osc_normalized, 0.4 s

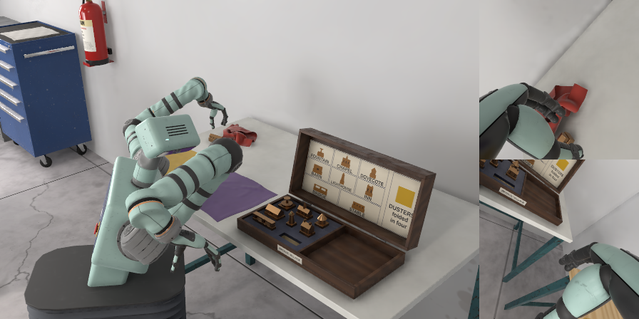R 258 -388 186, 0 0 -100, 100 0 0, 81, tips 13 -10 103, 18 89 104, 3 90 105. L 405 640 125, 0 -1 -100, -83 -56 1, 41, tips 12 -12 105, 17 -66 106, 3 -66 105. Base. Camera 252 -1417 953, 10 90 -43, 99 -13 -3

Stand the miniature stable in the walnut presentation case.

[0.000, 0.000, 0.000, 0.000, 0.000, 0.000, -1.00, 0.000, 0.000, 0.000, 0.000, 0.000, 0.000, 0.000, 0.000, 0.000, -0.035, 0.430, -0.152, -0.001, 0.000, 0.174, -0.03, 0.000, 0.000, 0.000, 0.000, 0.000, 0.000, 0.000, 0.000, 0.000, 0.000, 0.000, 0.000]
